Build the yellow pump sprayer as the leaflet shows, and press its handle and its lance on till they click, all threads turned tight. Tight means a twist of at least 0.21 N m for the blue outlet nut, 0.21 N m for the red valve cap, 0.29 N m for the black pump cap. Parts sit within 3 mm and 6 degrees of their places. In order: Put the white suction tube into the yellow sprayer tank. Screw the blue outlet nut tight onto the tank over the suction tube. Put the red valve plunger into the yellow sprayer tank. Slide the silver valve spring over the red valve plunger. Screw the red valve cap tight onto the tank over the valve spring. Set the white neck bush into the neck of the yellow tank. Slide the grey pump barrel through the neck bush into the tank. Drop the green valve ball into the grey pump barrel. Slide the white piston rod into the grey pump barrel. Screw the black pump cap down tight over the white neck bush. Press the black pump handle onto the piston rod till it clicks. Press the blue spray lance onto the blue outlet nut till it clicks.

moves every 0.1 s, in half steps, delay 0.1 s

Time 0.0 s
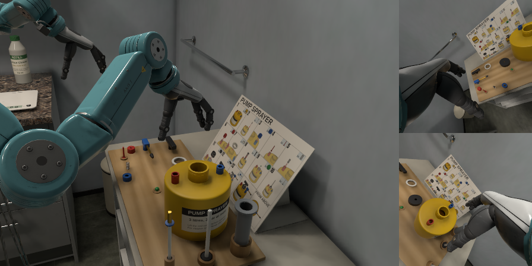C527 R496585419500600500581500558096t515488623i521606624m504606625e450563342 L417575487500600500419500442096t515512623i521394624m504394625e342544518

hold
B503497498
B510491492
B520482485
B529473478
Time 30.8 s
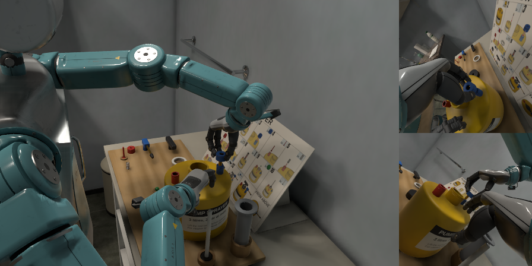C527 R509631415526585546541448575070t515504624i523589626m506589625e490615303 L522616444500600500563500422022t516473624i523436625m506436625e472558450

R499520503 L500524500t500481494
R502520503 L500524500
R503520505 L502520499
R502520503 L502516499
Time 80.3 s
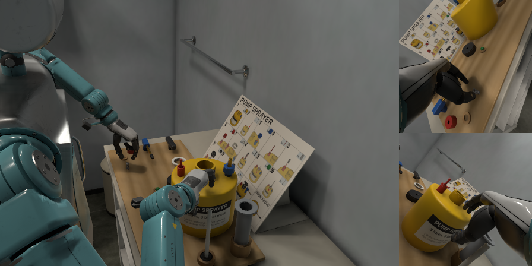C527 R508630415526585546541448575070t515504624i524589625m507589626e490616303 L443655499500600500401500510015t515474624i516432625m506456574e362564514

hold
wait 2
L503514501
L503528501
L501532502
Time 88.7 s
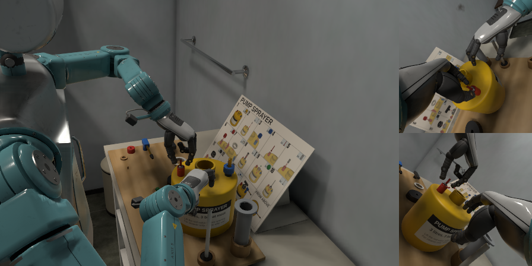C527 R508630415526585546541448575070t515504624i524589625m507589626e490616303 L494617440504600499402504520011t515472625i515435626m506457574e435571512

L500470500
L500482500
hold
hold
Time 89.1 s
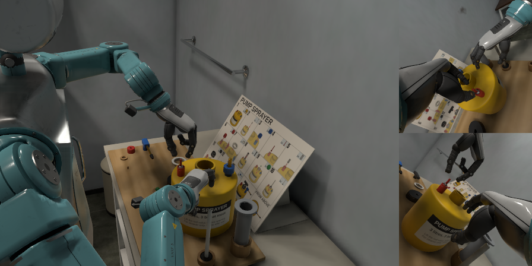C527 R508630415526585546541448575070t515504624i524589625m507589626e490616303 L494613440504600499402504520011t515472625i515435626m506457574e435569512

hold
Lt500501500i500498500m500500501
Lt500509501i500488502m500499512
Lt500523502i502475502m499485535
Lt500534499i506466499m498463547
Lt500532497i506473497m500442538
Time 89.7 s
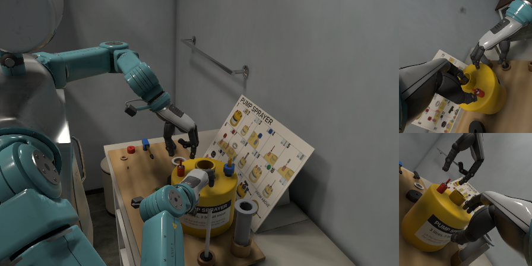C527 R508630415526585546541448575070t515504624i524589625m507589626e490616303 L494613440504600499402504520036t515486627i516417628m505452597e435569512

Li507483496m502455518
Lm502472503
Li502497499m501487499
hold
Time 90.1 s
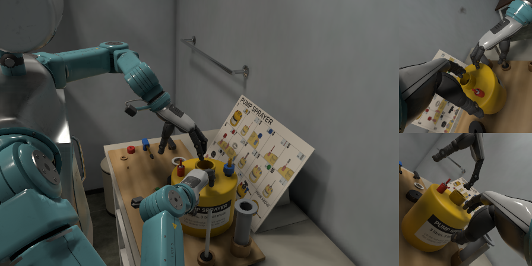C527 R508630415526585546541448575070t515504624i524589625m507589626e490616303 L494613440504600499402504520096t515512623i524395624m506398625e435569512

Lm500496500
hold
L496502508t500491501i500510501m500507500
L485502524t500485501i500515501m500513500
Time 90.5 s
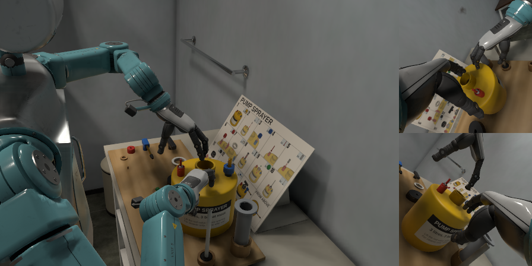C527 R508630415526585546541448575070t515504624i524589625m507589626e490616303 L494613440504600499402504520096t515512623i524394624m506394625e435569512

L472510548500506500500t500485501i500515501m500513500
L457524569501514502500t500488500i500513500m500513500
L449536582501520502500t500487500i500513500m500512500e381504541
L448540588501520502500t500488500i500510500m500512500e372500532
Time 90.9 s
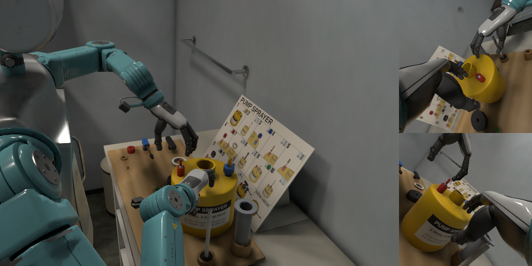C527 R508630415525585546541448575070t515504624i524589625m507589626e490616303 L487617452504600499404504527068t515495624i524413625m506410625e423570518

L446542589499518503500t500494500i500505500m500506500e375500518
L446542589499516503500t500496500i500502500m500505500e380500508
L446542589501516502500t501500500m500501500e393496499
L446542589501518502500t500497500i500503500m500502500
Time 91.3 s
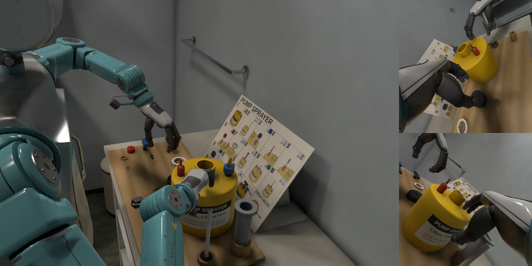C527 R508630415525585546541448575070t515504624i524589625m507589626e490615303 L474627473502600499409503541050t515486624i524421625m506419625e390570522

L448542588501518502500t500501500i501500500m501500500
L448542588501518502500t500496500i500502500m500502500
L446542589501518502500t499500500i500499500
L446542589501518502500
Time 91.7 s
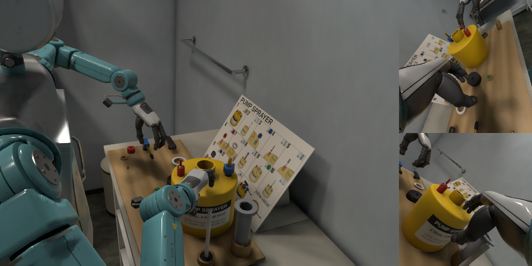C527 R508630415525585546541448575070t515504624i524589625m507589626e490616303 L464635490501600498414502551048t515484624i524422625m507420625e378569520

L446542589503518501500t500501500
L447542586503518501500
L447542586501518502500
L446542589501520502500
